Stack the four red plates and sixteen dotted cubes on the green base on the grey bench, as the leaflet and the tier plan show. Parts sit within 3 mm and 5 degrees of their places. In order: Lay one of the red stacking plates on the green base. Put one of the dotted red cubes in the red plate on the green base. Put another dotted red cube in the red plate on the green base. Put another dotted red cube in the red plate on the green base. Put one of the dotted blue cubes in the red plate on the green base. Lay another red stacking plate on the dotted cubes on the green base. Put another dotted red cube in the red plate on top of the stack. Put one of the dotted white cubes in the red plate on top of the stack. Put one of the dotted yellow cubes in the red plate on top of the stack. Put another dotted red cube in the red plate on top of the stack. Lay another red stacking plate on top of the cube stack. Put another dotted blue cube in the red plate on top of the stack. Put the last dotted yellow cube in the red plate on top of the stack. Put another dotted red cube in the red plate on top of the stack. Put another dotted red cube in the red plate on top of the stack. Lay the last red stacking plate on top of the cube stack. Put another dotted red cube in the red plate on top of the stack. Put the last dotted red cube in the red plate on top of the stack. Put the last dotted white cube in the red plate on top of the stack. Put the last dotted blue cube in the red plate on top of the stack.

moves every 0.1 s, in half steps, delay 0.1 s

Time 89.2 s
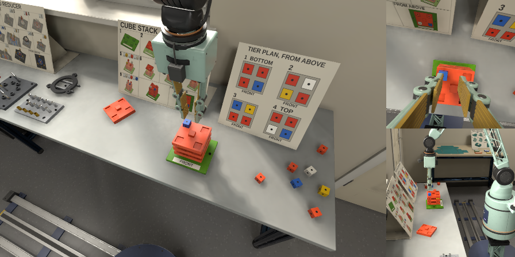C554 R497607345500600501592500461034e459434276

R597512458498506500500
R600524453498506498500
R598530454497508497500
R598530454499508496500
R598530454499506496500
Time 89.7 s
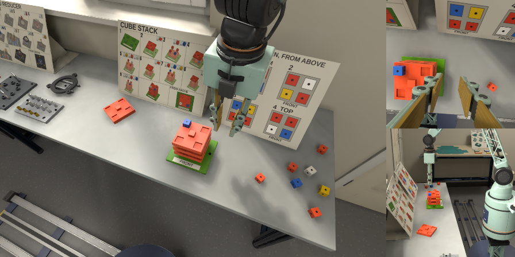C554 R523613333498600501589502455037e475438275

R598528454497506495500
R599530456497506495500
R598530454497506495500
R598530452499506494500
R598530454499506494500
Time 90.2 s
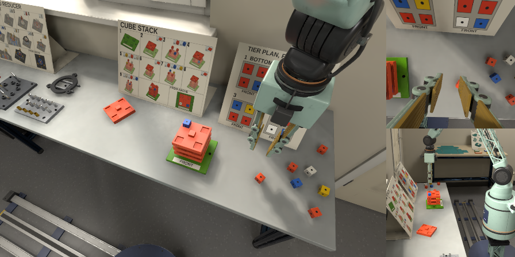C554 R549621320498600501587502450037e493444273

R598530454497506497500
R599530456497508497500
R598532454499508494500
R598532454499506494500
R594532455499506494500
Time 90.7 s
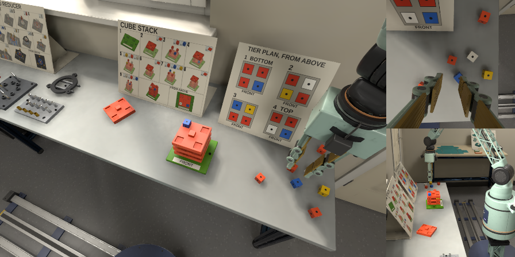C554 R575628308498600501583502445037e512453269

R589532458497506495500
R570530466
R547530479499502496500
R524522489
R511512495
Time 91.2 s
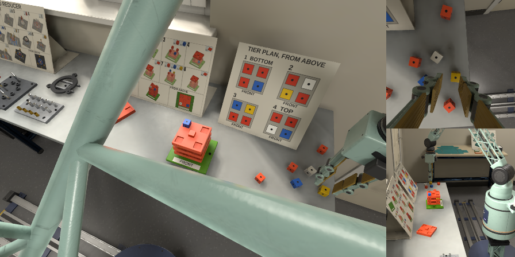C554 R591636300498600501581502442037e525461267

hold
hold
hold
R504504499500498498500
R505510497500494498500
